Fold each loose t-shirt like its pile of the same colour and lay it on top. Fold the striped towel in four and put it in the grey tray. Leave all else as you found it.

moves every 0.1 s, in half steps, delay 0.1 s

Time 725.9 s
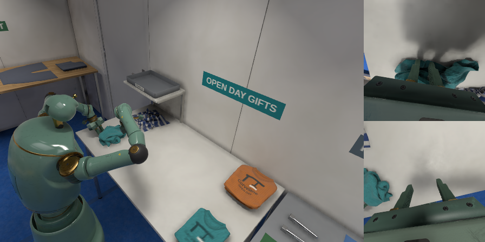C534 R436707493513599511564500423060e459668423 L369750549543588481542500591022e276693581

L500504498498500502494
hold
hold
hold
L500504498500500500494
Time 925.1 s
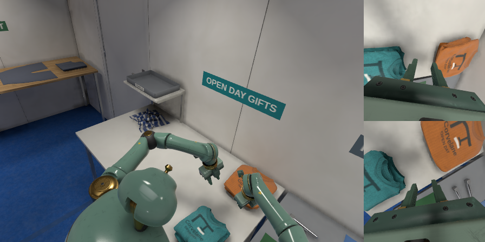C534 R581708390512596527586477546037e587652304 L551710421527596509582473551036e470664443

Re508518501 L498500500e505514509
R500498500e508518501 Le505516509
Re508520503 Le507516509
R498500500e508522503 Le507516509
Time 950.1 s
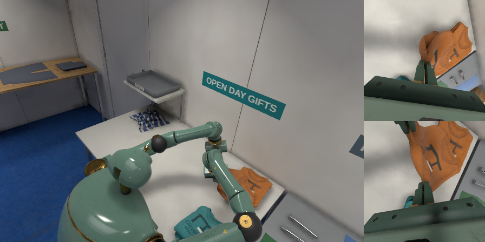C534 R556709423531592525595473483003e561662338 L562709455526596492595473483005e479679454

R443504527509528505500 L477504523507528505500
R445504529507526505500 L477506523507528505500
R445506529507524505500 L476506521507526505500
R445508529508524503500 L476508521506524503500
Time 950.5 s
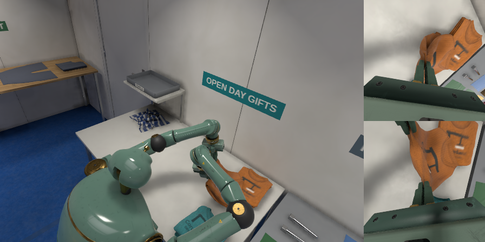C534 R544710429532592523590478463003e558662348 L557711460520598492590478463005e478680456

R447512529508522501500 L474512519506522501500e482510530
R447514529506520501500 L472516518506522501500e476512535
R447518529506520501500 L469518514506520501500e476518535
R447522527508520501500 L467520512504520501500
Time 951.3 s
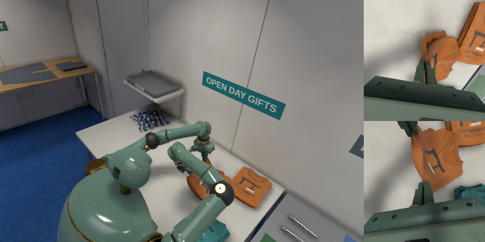C534 R522718441538590522575485435003e546664370 L544719467516599495575485435005e468688470

R452524532506514501500 L464524519504514503500
R451524530506512501500 L464524521504512501500
R455524530506510499500 L464522523504510501500
R459522527506508499500 L466522522504510501500
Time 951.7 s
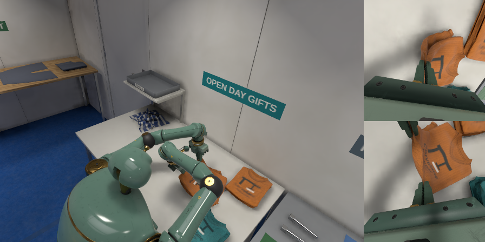C534 R512724448540589522567488427003e538668380 L537725471514599497568488428005e462693476

R468516520504506500500 L472516518502508502500
R478512515504504500500 L479512513
R487506508 L489506505500502500500
L496502500500502500500
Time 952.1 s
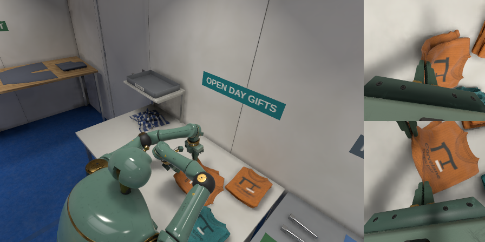C534 R506727453541588522564489424003e531670386 L532728475513599497565489425005e456696480

L500498498
hold
hold
hold
R492502497500502500500 L491502495502502500500
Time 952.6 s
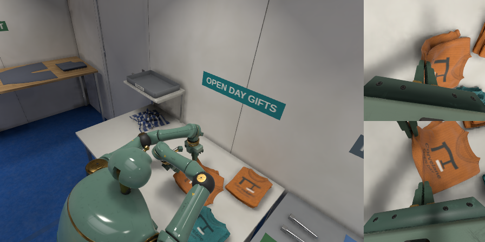C534 R506728453541588523565490424003e531671386 L532728475513599497564489424005e456697480

R481508494500504500500 L483508490
R467514490500506500500 L470514486500504500500
R456518487500506500500 L462518483500506500500
R452520486500506502500 L457520481500508500500
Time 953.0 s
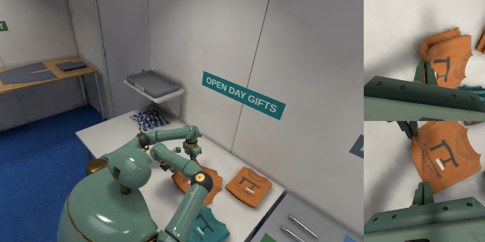C534 R502729452541588522563490423003e529672387 L528730473513599498563490423005e453698482

R454518486500506502500 L459520481500506500500
R464514488500506500500 L468514484500504500500
R473510493 L478510489500504502500
R487504496 L489504493
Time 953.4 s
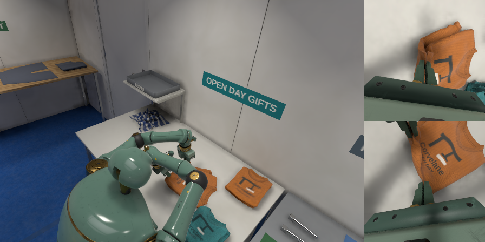C534 R493734449542589520559490420003e524673391 L520734469514599498560490420005e445702486

hold
hold
hold
R498500500
hold
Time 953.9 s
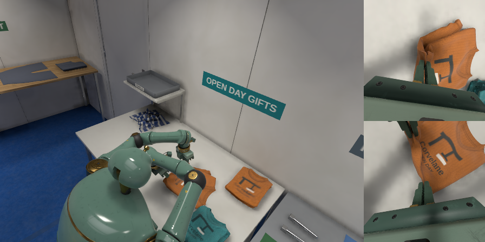C534 R491734449542589520559490420003e523674391 L519735469513599497559490420005e445702486

B500502500
B500510500
L498500500 B500523500
B500536500
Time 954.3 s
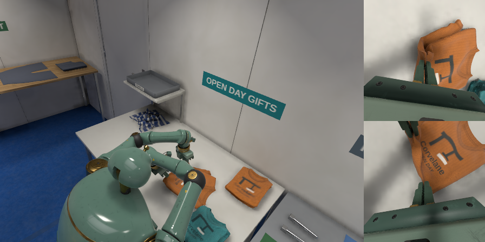C534 R491734450542589520559490420003e522674393 L518735469513599498559491420005e444702487

B500545500
B500548500
R500498498 B500546500
B500539500
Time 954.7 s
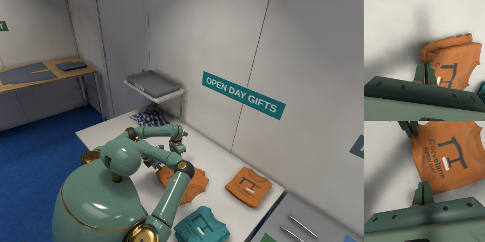C534 R479734464542589520559490420003e510674406 L506735484513599497559490420005e432702501

L500498498 B500528500
B500514500
hold
hold
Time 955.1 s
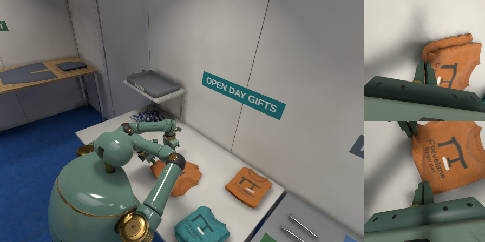C534 R471734473542589519559489420003e502674415 L498735493513599497559490420005e424702510

hold
hold
R496506500 L496504502
R494512503 L494512503
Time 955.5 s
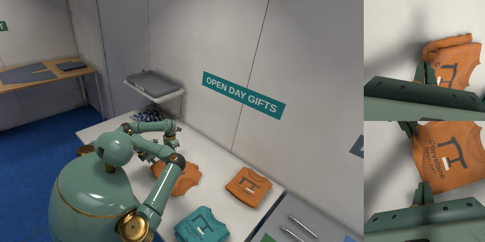C534 R471734473542589520559490420003e502674416 L498735493513599497559490420005e424702510

R491522507502498502500 L491522507502498502500
R489528509502496502500 L487530512502496502500
R489532507502496502500 L486534514502496502500
R487532508502496502500 L486530514502496502500
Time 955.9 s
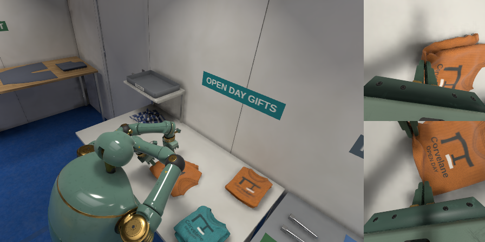C534 R469739474541589521560491421003e501677417 L496740495512599499560491420005e422705511

R489524507 L489524509
R493516505502498502500 L493516505
L494508503
hold
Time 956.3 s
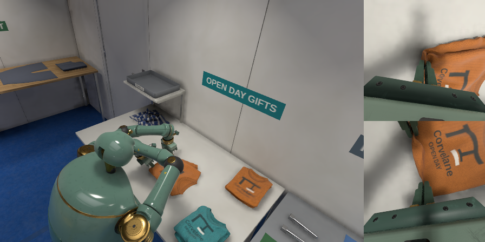C534 R467744476540589523562492422003e500681418 L494745497512599500561493421005e420708511

R500500498
hold
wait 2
R500498500500500500527 L500498498500500500525
hold
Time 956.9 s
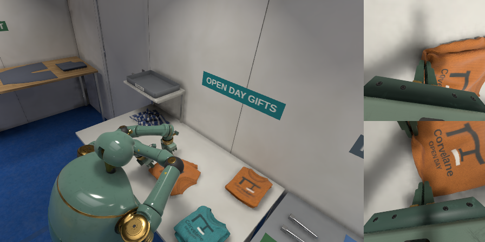C534 R467745476539589523562493422003e501681418 L494746497512599500561493421005e419709511

hold
hold
hold
hold
R498480496500500500504 L500480498500500500503
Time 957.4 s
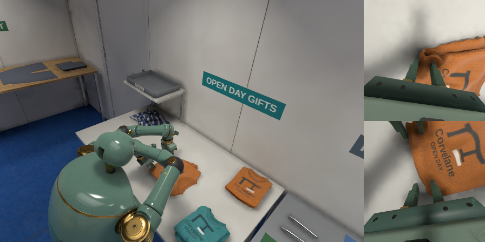C534 R467745476539589523562493422030e501681418 L494746497511599500561493421030e419709511

R497460494500500500509 L500460498500500500509
R499450492 L503448496502500500500
R504450487498500502500 L507450491504500500500
R519460473497498508500 L522462481506502499500
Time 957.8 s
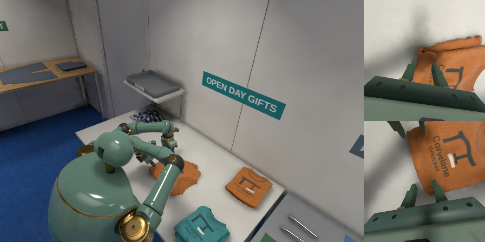C534 R467737475539589523562493422039e501677417 L495738496512599500562493421039e420704512

R535474459496496513505 L539474471510504497505
R551482443494496515500 L555480459512506497500
R560486432492496515500 L565484452514506496500
R563490426492496517500 L568488449514504496500
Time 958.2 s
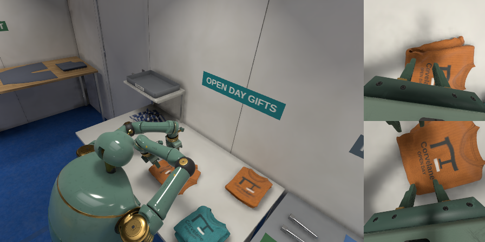C534 R476731465530593521565496424044e513674409 L504732490513599507559498419044e429698508

R563496426494496515500 L568492447512504497500
R558502428495498509500 L564500450
R554508433496500502505e556514435 L559506452502502498505
R550514435498500500500 L555512455
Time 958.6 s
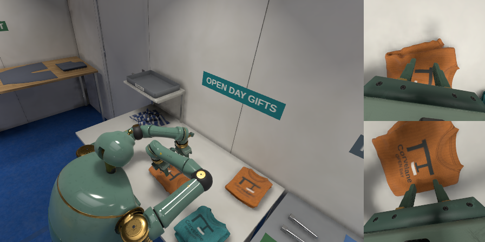C534 R488731450521596518567499426046e530675394 L518732479515598513557503418044e443696499

R551520437498500500497 L555518455
R549524440 L553524455500500498497
R542526445 L547526460
R533522456 L536524467
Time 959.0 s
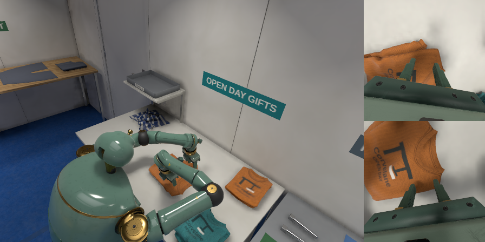C534 R499735437521596518567499426046e540679379 L530736470515598513556502417046e454697488

R522518467 L525518477500500500500
R512510482 L513510488
hold
L500500500
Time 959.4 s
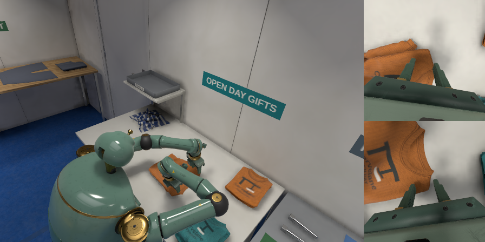C534 R503738431521596518567499426046e544681371 L535739466515598514557503418046e459699480

hold
R500500498502500500500 L502500498500498500500
R503506494504504503500 L507506493502492500500
R505514489507510505500 L513512490504486500500
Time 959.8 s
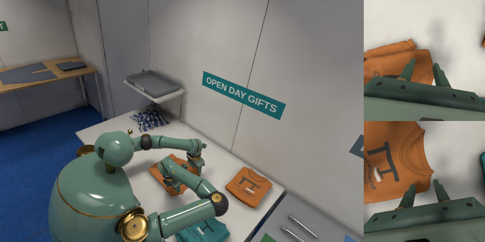C534 R503739431521596518567500425046e544681371 L535740466515598514558503418046e459699480

R507518489509512507500 L517516488506482501500
R507518489511512509500 L517518488506482501500
R509516489511512509500 L519516488506482501500
R509516489509512507500 L517516488506484499500
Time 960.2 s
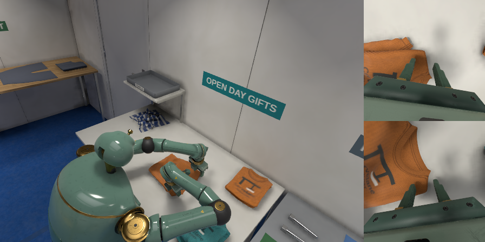C534 R505742429517596523560509420046e546687365 L539743464512597520567506426046e463699474

L509508493504490500500
R500502496502502502500 L502502498
hold
hold
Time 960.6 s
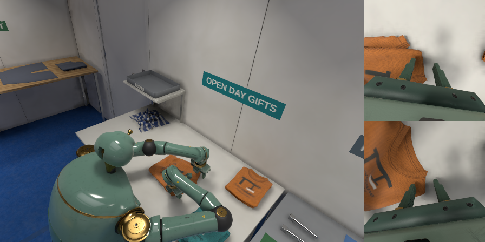C534 R506744428515595526556513418046e547690361 L541745462511597523572508431046e465699468

R500500500
R500504502 L498504500
R498506500 L498508500
R498508500 L500508500
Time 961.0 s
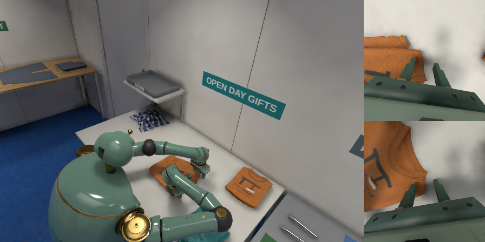C534 R506745428515595526556513418046e547690361 L540746462511597522572508431046e465699468

R498508500 L500506498
R500508500 L500508498
R500508500 L498508500
R500508500498500500500 L498508500
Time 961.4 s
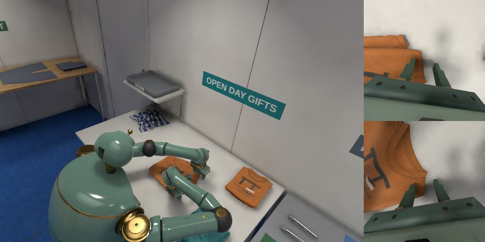C534 R506747428515595526556513418046e547692361 L541748462511597523572508431046e465700468

R498508500 L498508498
R498508500 L500510498
R500508500 L500508498
R500498500 L498496500
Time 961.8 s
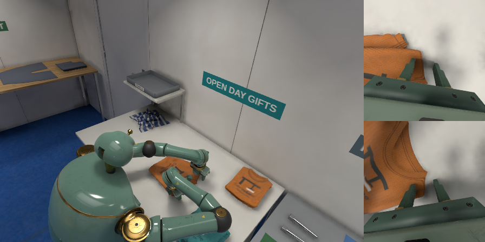C534 R506748428515596525556513418046e547692361 L541750462511597522572508431046e465701468

hold
L500496500
R498500498
hold
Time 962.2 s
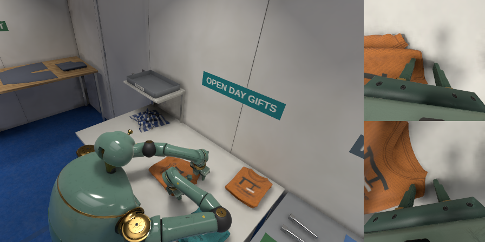C534 R506748428515596525556513418046e547692361 L540749462511597522572508431046e465701468

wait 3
L500500500
R498502498 L500502500
R498504498 L500504498
L498506498
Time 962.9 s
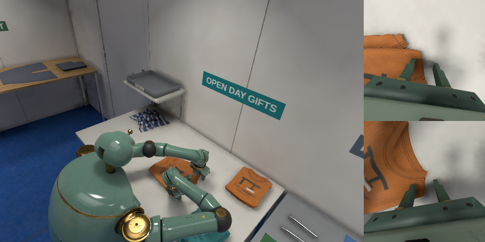C534 R506748428515596525556513418046e547692361 L541750462511597522572508431046e465701468

L498506500
L498506500
hold
R498504498500500502494 L498506500500500502493
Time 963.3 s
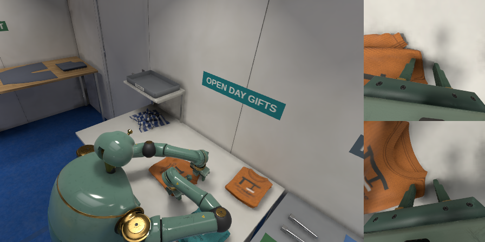C534 R506748428515596525556512418046e547692361 L541750462512597522572507431046e465702468

R498504500 L498506502
R496504502500500502488 L497504504500500502494
R497504504 L495504505
R497502506500500500493 L495504505500500500493
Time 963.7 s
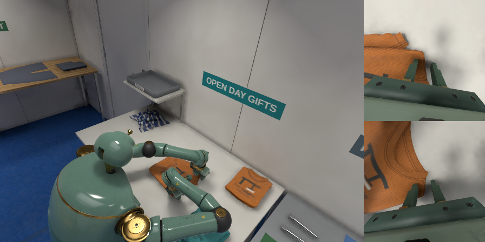C534 R506749428515596525556512418034e547693362 L540751462511597522572508431033e465702468

R495502507 L495504505
R495502507502500502492 L495504505500500500494
R497502504 L495504505
R497502504502500500493 L497506504500500500493
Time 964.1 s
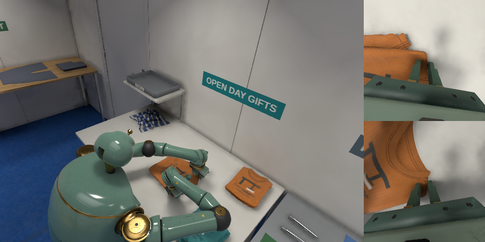C534 R505749429515596525556513418020e547693363 L539750463511597522572508431020e464702470

R497502506 L495506505
R497502506500500500495 L495506505500500500496
R497502506 L495506505
R497504504500500502495 L497506504498500500495
